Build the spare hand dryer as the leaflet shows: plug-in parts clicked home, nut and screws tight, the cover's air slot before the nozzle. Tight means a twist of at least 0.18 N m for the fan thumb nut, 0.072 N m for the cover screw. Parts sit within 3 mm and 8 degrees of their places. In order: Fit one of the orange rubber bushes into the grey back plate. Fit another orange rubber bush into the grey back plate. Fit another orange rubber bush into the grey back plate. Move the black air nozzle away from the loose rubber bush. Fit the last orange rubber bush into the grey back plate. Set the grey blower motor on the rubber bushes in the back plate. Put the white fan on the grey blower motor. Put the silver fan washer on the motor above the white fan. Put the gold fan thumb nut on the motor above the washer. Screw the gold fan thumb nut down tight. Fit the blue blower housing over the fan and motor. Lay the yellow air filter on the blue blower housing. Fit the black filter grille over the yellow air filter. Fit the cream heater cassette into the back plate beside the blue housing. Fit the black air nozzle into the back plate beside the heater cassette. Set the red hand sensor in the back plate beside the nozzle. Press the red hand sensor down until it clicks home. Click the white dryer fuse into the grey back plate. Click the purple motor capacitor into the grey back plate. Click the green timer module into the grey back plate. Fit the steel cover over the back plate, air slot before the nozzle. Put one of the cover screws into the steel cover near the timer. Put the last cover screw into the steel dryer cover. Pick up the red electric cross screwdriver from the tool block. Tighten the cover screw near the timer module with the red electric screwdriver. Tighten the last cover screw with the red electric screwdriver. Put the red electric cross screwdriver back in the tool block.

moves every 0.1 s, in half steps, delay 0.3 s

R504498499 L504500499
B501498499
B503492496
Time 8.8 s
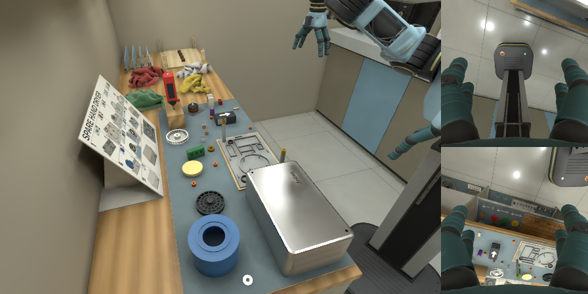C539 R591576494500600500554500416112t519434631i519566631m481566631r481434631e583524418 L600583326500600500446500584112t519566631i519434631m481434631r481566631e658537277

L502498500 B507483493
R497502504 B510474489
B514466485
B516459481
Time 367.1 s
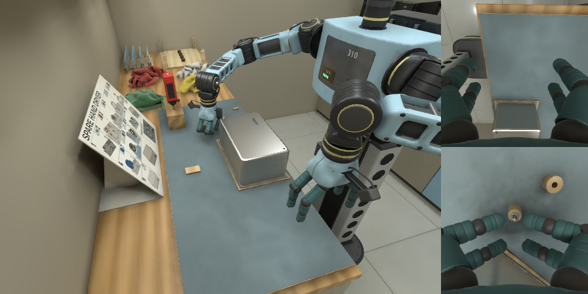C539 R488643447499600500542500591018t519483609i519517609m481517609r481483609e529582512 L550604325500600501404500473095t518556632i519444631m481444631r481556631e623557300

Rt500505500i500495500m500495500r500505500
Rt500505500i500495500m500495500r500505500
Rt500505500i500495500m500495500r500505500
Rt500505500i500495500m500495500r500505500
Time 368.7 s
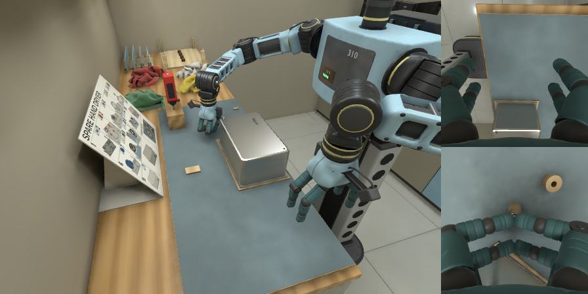C539 R488642447499600500542500591000t519492609i519508609m481506608r481494608e528582512 L550604325500600501404500473095t518556632i519444631m481444631r481556631e623557300

R524394478
R541384465
R561388444
R576400429
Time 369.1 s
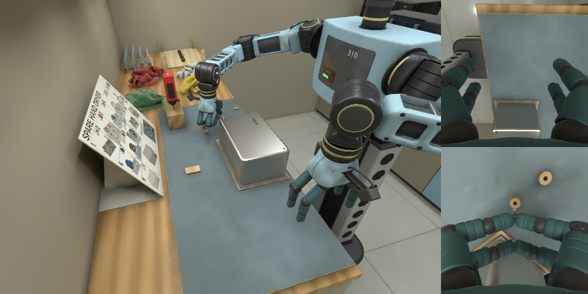C539 R488633447499600500542500591000t519492609i519508609m481506608r481494608e528579513 L550604325500600501404500473095t518556632i519444631m481444631r481556631e623557300

R589418417e473470440
R596434410e472456434
R601448405e473446426
R606460402e475452414
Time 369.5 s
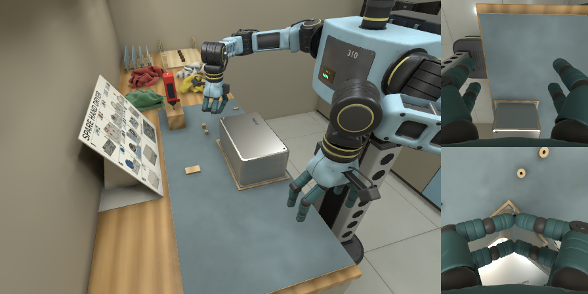C539 R496615439499600500542500591000t519493609i519508609m481506608r481494608e525573509 L550604325500600501404500473095t518556632i519444631m481444631r481556631e623557300

R608470400e481462407 Le498494502
R609480398e486460400 Le498494502
R609488398e493462395
R610498399
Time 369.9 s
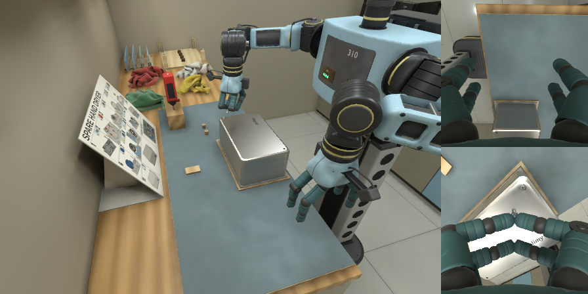C539 R511605424498600501542500591000t519493609i519508609m481506608r481494608e520565498 L550604325500600501404500473095t518556632i519444631m481444631r481556631e623557300

R610506399
R609514398
R605528404
R598540410498500500500
